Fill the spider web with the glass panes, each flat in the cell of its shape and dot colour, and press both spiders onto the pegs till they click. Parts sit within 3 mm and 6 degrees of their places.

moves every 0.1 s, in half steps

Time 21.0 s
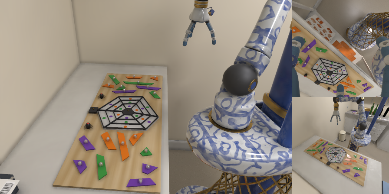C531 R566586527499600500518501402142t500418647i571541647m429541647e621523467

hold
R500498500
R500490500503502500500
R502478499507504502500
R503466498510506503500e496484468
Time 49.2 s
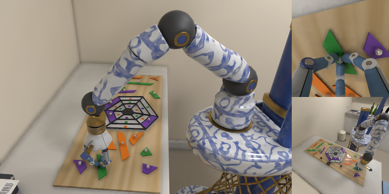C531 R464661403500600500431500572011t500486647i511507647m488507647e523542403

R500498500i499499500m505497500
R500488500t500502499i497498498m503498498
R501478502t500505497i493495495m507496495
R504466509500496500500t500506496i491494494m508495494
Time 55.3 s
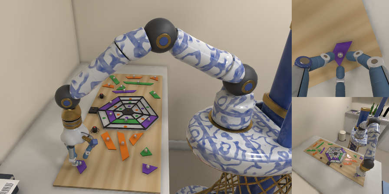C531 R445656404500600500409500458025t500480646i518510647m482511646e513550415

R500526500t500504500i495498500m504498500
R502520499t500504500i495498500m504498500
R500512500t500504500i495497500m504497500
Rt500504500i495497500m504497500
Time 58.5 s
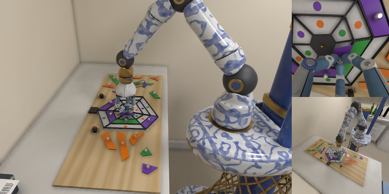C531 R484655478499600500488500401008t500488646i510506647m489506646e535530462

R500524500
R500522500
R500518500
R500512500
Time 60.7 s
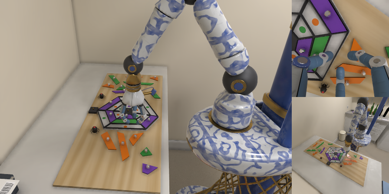C531 R494651451499600501490501401033t500476647i521512646m479512647e540521447

R550508372499498498500
R548508380499498498500
R540510399499498498500
R525508432
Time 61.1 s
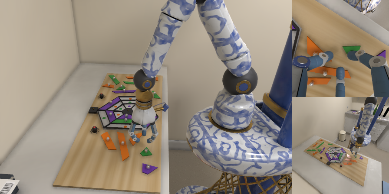C531 R504653426499600501491501400033t500476647i521512646m479512647e541519433

R514504465
R505502486
hold
R500500500
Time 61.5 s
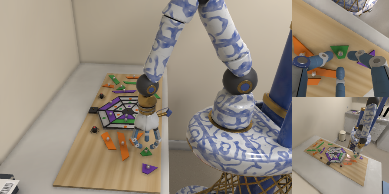C531 R505654421500600500491500400033t500476647i521512646m479512647e541519431

hold
R500502500t500503500i498499500m503498500
R498512501t500505500i496498500m505497500
R498522501t500505500
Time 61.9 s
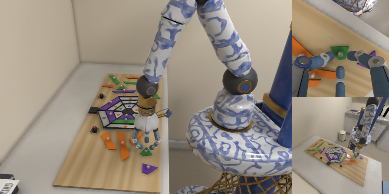C531 R505656421500600500491500400027t500479647i519511647m482510647e540519431

R500528500t500505500i496498500m505497500
R500528500t500505500i496498500m505497500
R500520500t500505500i496498500m505497500
R500510500t500505500i496497500m505497500
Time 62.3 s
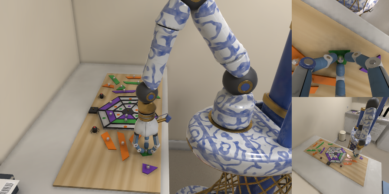C531 R505661421500600500491500400016t500485647i515509647m487507647e535523430

R500504500t500505500i496497500m505497500
Rt500505500i496497500m505497500
Rt500500499i495498500m501500499
Rt500502499i499500499m503498498
Rt500505498i495497497m507496496
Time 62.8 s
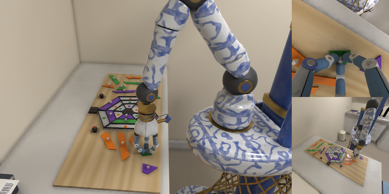C531 R505661421500600500491500400010t500487647i512507647m489506647e535523429

R501490502t500509496i492495495m511493494
R501478502t500507497m510494495
R500466507500504500500i492496496m509494495
R497460520500512500500
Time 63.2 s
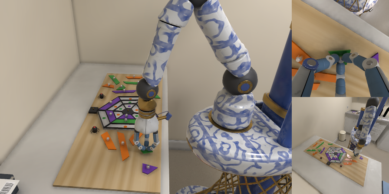C531 R505657422500600500490500401008t500489647i512506646m491506647e539520431

R491464549500528500500
R485472578500544500500
R482486597500556500500
R482496607500562500500
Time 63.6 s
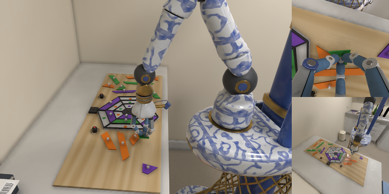C531 R503651437500600500460500408008t500489647i512506646m491506647e544518438

R480502611500564500500
R480504611502564499500
R482506610502564499500
R482506610501564502500e478522534
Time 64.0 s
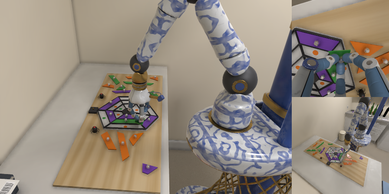C531 R498652462500600500422500438008t500489647i512506646m491506647e541521447

R483508602501558502500
R484508586503548500500
R488506558503532500500m508494496
R496504528500518500500i491495495m508493495
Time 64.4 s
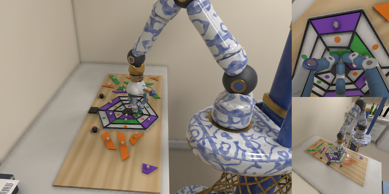C531 R495653480500600500405500470008t500489647i512506646m491506647e536526453

R500502510i492496496m508494496
hold
hold
Rm508494495
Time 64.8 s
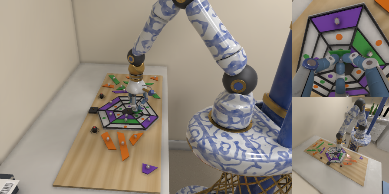C531 R495654482500600499404500473008t500488647i511506646m490506647e536526454

R500500500
R498510501500502500500
R498518501500504500500
R500522500
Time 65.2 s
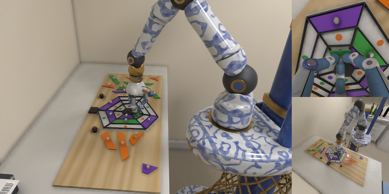C531 R495656482500600500403500475008t500488647i511506646m490506647e535527455

R500522500
R500518500
R500512500
hold
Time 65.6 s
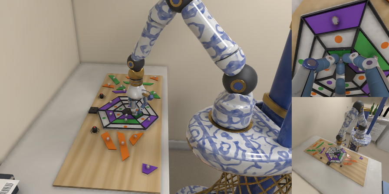C531 R495660482500600499403500475008t500488647i511506646m490506647e532530456

hold
hold
R500502500t500503499i496498498m504497498
Rt500499500i499500500m501500500
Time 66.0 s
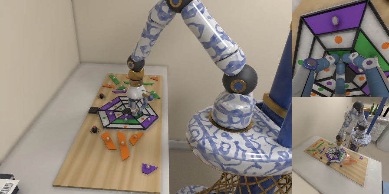C531 R495660482500600500403500475008t500488647i512506646m490506647e532530456

Ri501500500m499500500
Rt500498500i501501500m498501500
R500500500t500498500i502501500
R500496500t500497500i503502500m497501500
R500488500t500492500i507504500m492505500
R502480499t500490500i508505500m490506500
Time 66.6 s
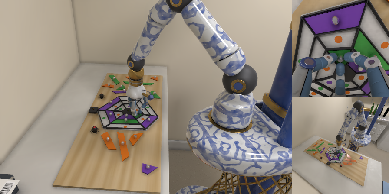C531 R495659482500600500403500475017t500483647i516509647m486508647e533529456

R503472490i506504500
R503466478i503502500
R507468445
R513476413500502500500
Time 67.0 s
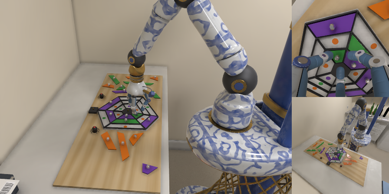C531 R496652476500600500403500475033t500475647i521512647m478513647e537524451

R517486391m500500499
R517496381
R518500375
R519500377
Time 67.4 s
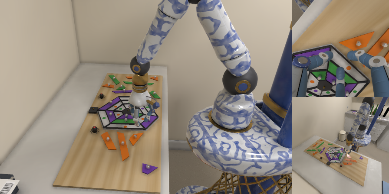C531 R499651450500600500403500476033t500475647i521512647m479512646e541519437

R520500376500502500500
R518504375
R518506375
R519508377
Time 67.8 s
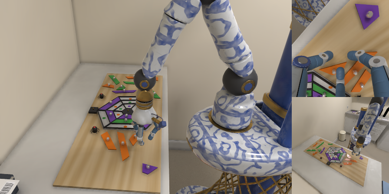C531 R504652422499600501403500476033t500475647i521512647m479512646e544518423

R517508388
R513510403
R508508437
R504504468
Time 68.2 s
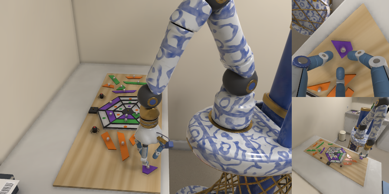C531 R507654402500600501403500476033t500475647i521512647m479512646e545519412

R502502489
R500500497
R500498500500502500500
hold
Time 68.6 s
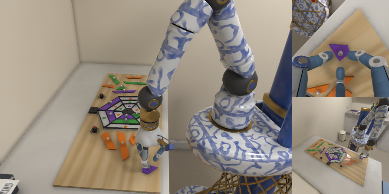C531 R507654400500600500403500477033t500475647i521512647m479512646e545520411

hold
R500512503t500504500i498499500m502499500
R500524503t500506500i496498500m504498500
R500530500t500506500
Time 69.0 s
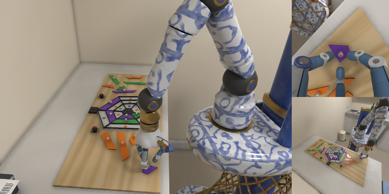C531 R507656400500600500403500477029t500478647i520511647m480512646e543521410

R500528500t500506500i496497500m504498500
R500520500t500506500i496497500m504498500
R500512500t500506500i496497500m504498500
Rt500506500i495498500m504498500
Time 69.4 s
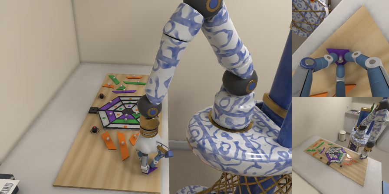C531 R507661400500600500403500477017t500486647i515508647m484509646e539524409

Rt500506500i495498500m504497500
Rt500506499i495498500m504497500
Ri495497499m504497500
Rt500502499i498498499m501499500
